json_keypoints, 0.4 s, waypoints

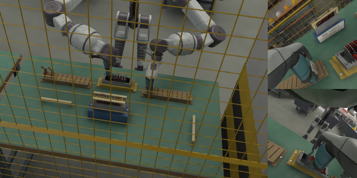R 597 -57 125, 0 0 -100, -100 3 0, 29, tips 22 24 153, 22 91 155, 9 56 80. L 631 194 70, 0 0 -100, -100 1 0, 43, tips 21 -15 153, 22 -101 155, 9 -54 93. Base. Camera 2002 209 1420, -70 -5 -71, -14 99 6
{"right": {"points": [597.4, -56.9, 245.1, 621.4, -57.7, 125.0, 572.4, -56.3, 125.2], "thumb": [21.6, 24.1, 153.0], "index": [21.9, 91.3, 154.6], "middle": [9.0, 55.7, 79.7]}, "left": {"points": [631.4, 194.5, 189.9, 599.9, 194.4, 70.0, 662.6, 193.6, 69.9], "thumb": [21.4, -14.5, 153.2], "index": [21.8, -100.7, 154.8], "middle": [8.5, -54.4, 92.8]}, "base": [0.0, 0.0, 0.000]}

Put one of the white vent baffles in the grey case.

{"right": {"points": [597.4, -56.9, 239.2, 613.6, -57.5, 119.1, 580.2, -56.5, 119.3], "thumb": [21.8, 29.9, 152.5], "index": [22.7, 85.3, 153.9], "middle": [9.0, 55.7, 79.6]}, "left": {"points": [630.7, 195.0, 190.9, 607.7, 194.8, 71.0, 653.6, 194.2, 70.9], "thumb": [21.4, -27.3, 153.3], "index": [22.3, -88.8, 154.8], "middle": [8.5, -54.5, 92.3]}, "base": [0.3, 0.4, 0.000]}
